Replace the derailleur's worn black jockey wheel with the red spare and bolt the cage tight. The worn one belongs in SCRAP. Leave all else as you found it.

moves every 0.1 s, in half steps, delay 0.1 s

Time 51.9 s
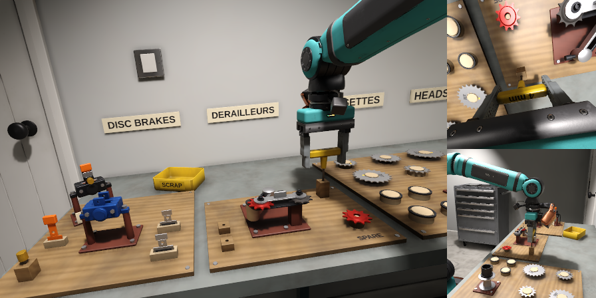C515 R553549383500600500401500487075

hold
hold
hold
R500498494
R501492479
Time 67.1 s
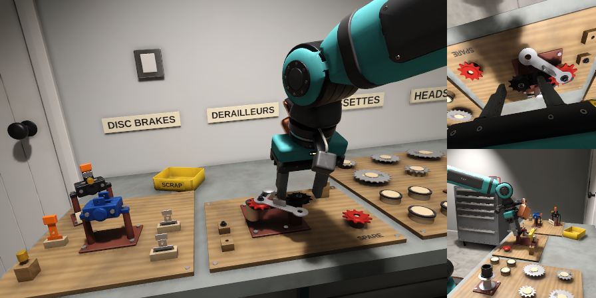C515 R530554356496595531401500488060

hold
R501498498500500500492
hold
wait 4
R501498498500500500492
hold
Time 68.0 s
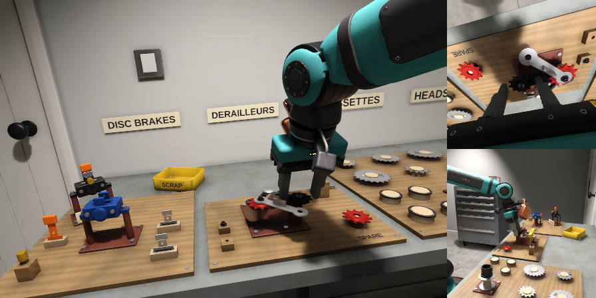C515 R530554356496595531401500488047

R501498498500500500492
hold
R500488500
R497470501
R484452514500496500500
R460436534500488500500
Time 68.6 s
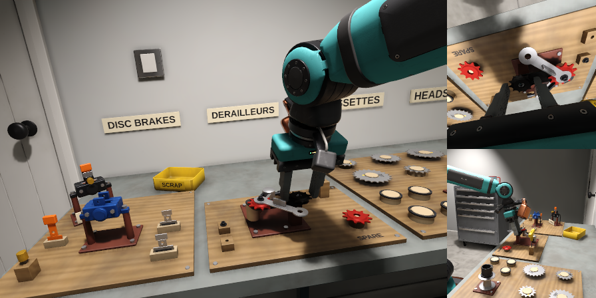C515 R530552356496595530401500488047

R432432558500482500500
R413436577500476500500
R398448589501474503500
R392460593501472503500
R389474596501470503500
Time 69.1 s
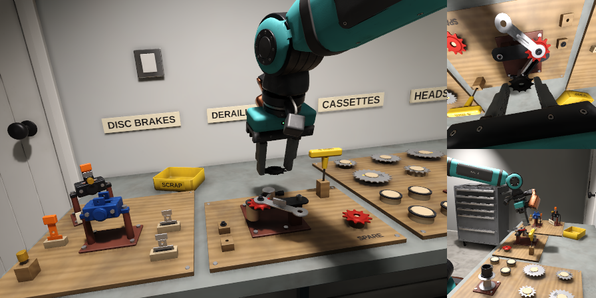C515 R518542366493595530403500477047

R386484599501470503500
R386492599503470503500
R386496599503470503500
R386500599503470503500
R386504599503470503500
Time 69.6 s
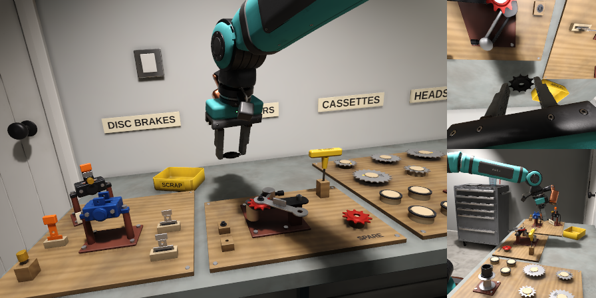C515 R497539385487595528409499459047

R388514600506470502500
R391526597506470502500
R395540590506472502500
R404556582505474504500
R419562571503480503500
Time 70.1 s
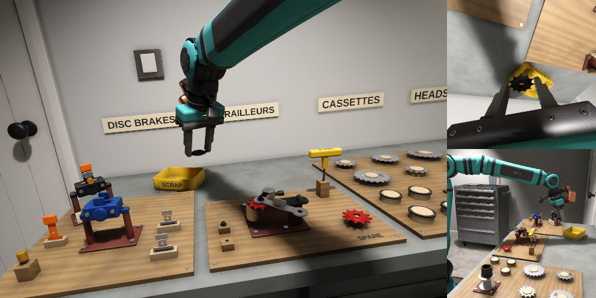C515 R474543406480594527420500440047

R440558555503484503500
R460544534
R479524518
hold
R499500502502498501500
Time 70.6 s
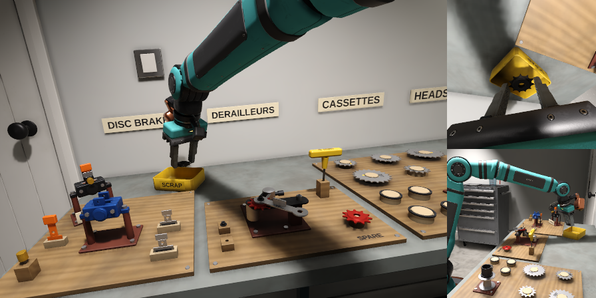C515 R464552415476593527425500434047

hold
hold
R501498498500500500500
R500498500500504500500
R499498502498510499500
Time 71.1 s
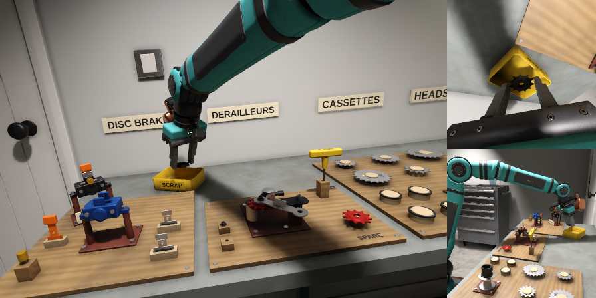C515 R463553415476593527425500433047

R497500508498518499500
R494500511498528499500
R493502514498536499500
R492500516499542497500
R491500518499546497500
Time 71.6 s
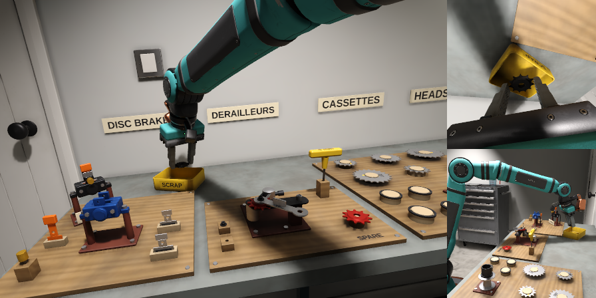C515 R462553417482594529415500448047

R491500518501546498500
R491500518500546500500
R491502518502546501500
R491504518502546501500
R491508518504544501500
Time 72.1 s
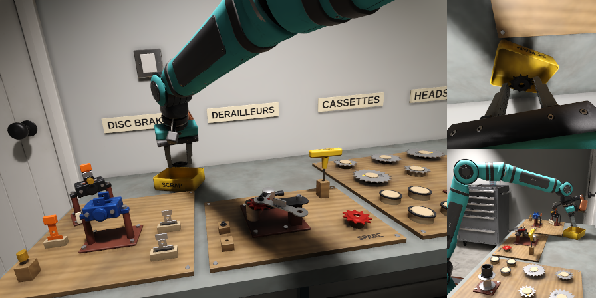C515 R461554420491594533404500473047

R492522516504538501500
R496542511502528501500
R498560506
R499566502
R500560500
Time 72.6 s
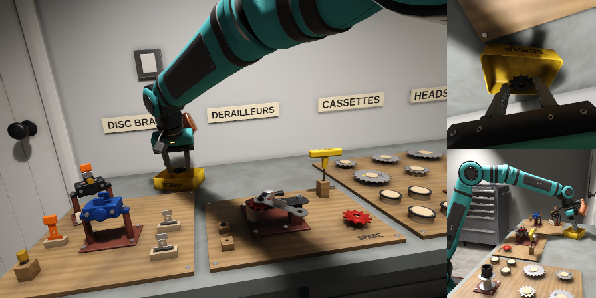C515 R459561423498593535400500493047

R503548499
R503532499
hold
hold
hold
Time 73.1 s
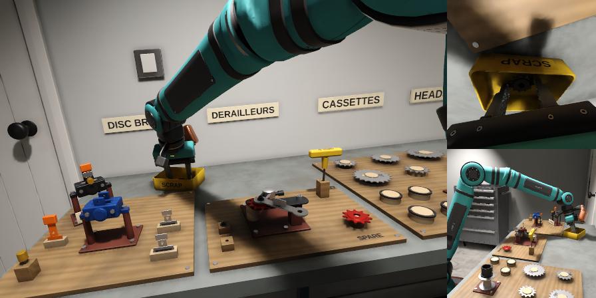C515 R459569423498593535400500494047

hold
R501498498502500501513
hold
hold
hold
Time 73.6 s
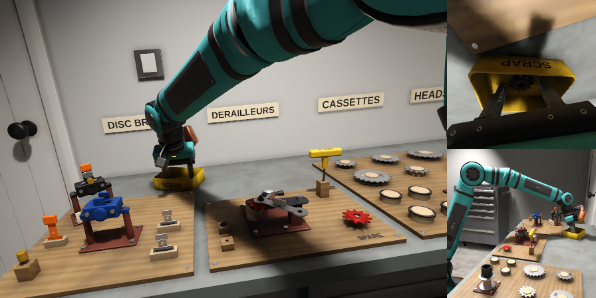C515 R459569423498593536400500494060

R503494499
R503478499
R503458499
R503438499
R508426496
R526414482
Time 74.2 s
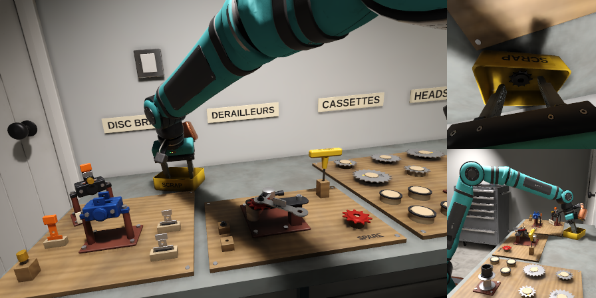C515 R459564423498593536400500494060

R549408464498500499500
R575404444
R595408430
R607418422498498499500
R616432414
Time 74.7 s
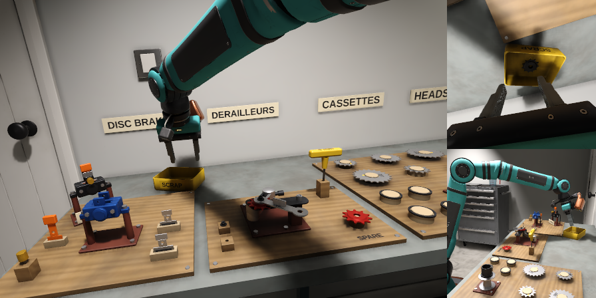C515 R470547415498593536400500493060

R622450410498498499500
R625466407498498499500
R628478406
R626488403498498499500
R628494404496498499500
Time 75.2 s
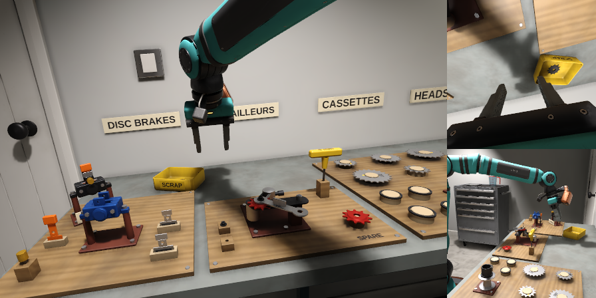C515 R490539400497594535400500492060

R628498404
R628498404496498499500
R626498403
R628500404498498499500
R628504404498498499500
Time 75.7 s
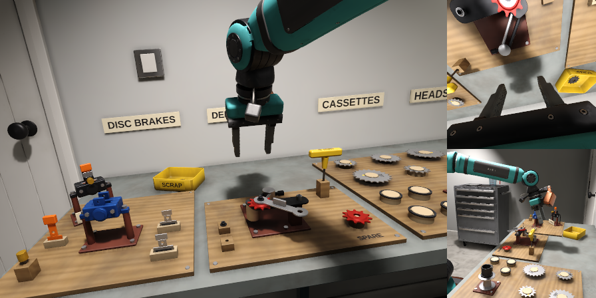C515 R517539380497594533400500491060

R626512405498498499500
R623522406498498499500
R620534409498498499500
R614546414498498499500
R608558418
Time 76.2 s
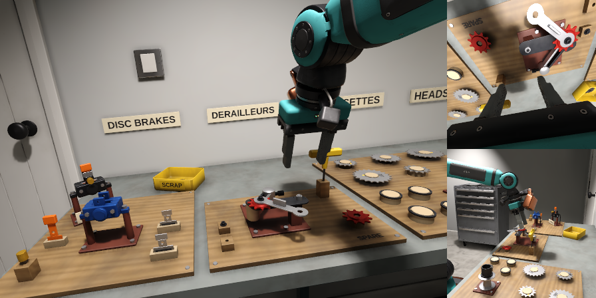C515 R538542364496595532401499489060

R600564423498498499500
R577566440
R551560459
R528542476499500497500
hold
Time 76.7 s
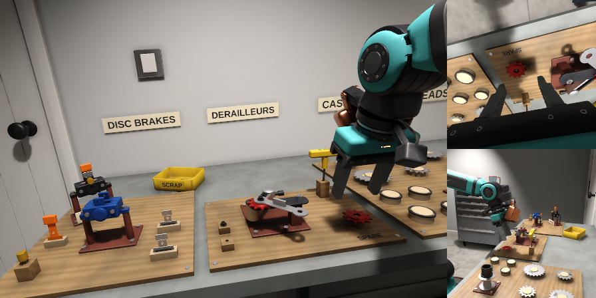C515 R556554351495595531401499488060

hold
hold
R501500498
hold
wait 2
R501512504
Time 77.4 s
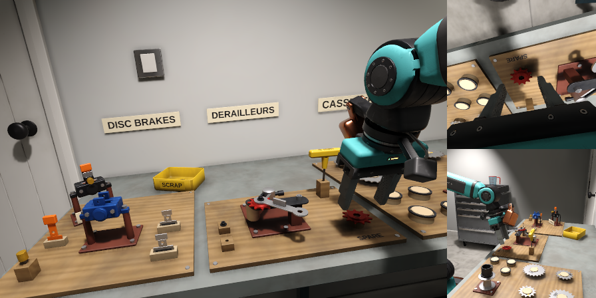C515 R557556350496595531401500488060

R501526509
R500536513
R500536513
R498532510
R499524508
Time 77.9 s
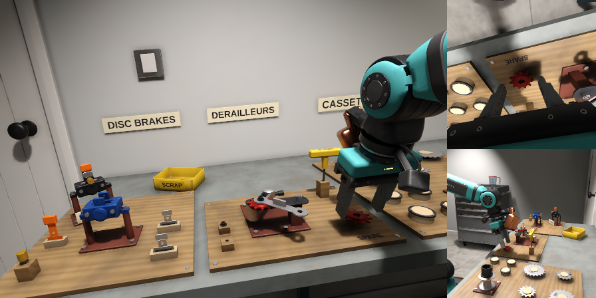C515 R557562352496595531401500488060

R501516504
hold
hold
hold
hold
R501498498500500500492
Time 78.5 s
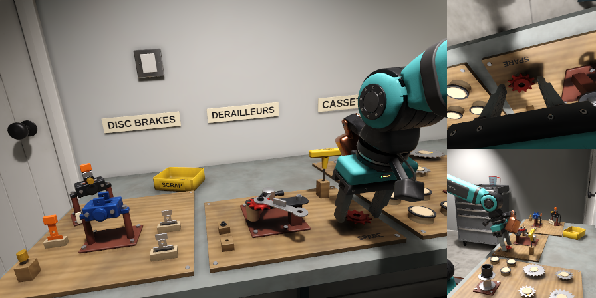C515 R556564353496595531401500488060

hold
R501498498500500500492
hold
R501498498500500500492
hold
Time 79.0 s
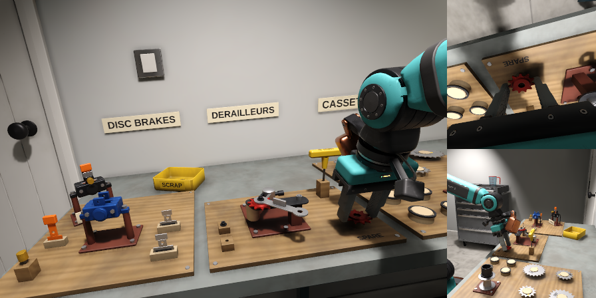C515 R556564353496595531401500488047

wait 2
R501492498
R499478497
R496458499
R490434498
R476418502
R454412505
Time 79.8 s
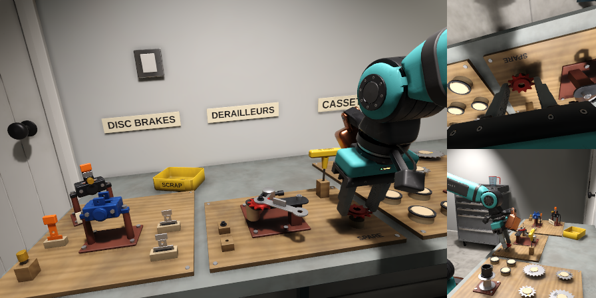C515 R556558353497595531401500488047

R428424506
R406448508
R392472510
R392492512
R407508509
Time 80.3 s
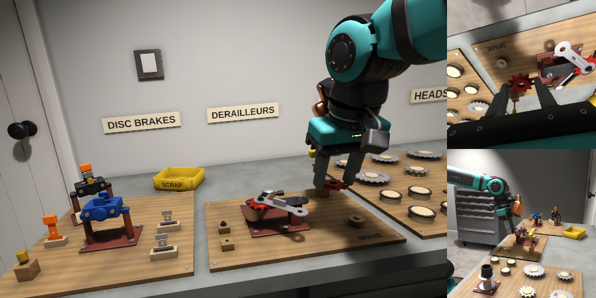C515 R541547355497595531401501488047

R434520506
R461522501
hold
R492508497
hold
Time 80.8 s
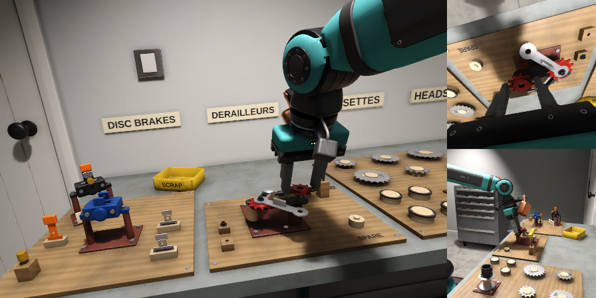C515 R530550356497595531401500488047

hold
hold
hold
R503502499
R503506499
R503510499
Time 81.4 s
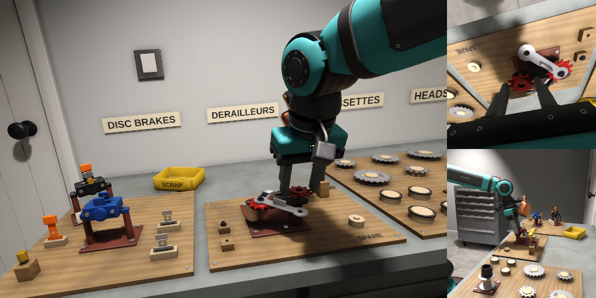C515 R530551356496595531401500488047

R503510499
R501512498
R501514498
hold
hold
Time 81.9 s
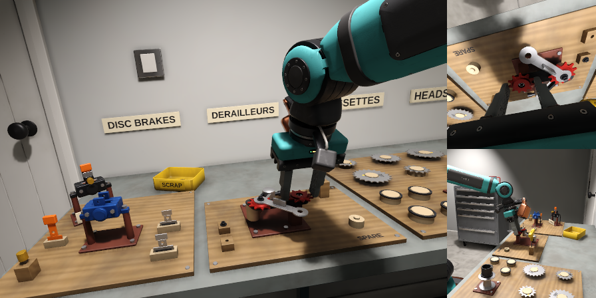C515 R530554356496595531401500488047

hold
hold
R501498498500500500511
hold
hold
hold
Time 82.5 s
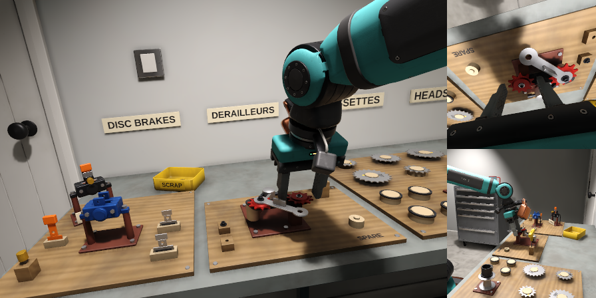C515 R530554356496595531401500488058

R501494498
R501476498
R499456497500504500500
R484444486500530500500
R468446471498558499500
R453460460498584499500
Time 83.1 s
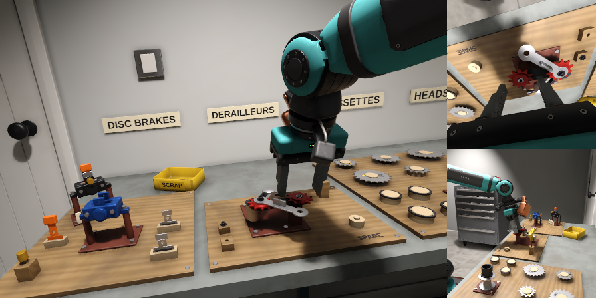C515 R529549355498595531400500495058

R445476452500598500500
R446486455503598499500
R453492460505586498500
R467494469505564498500
R480496480504540499500
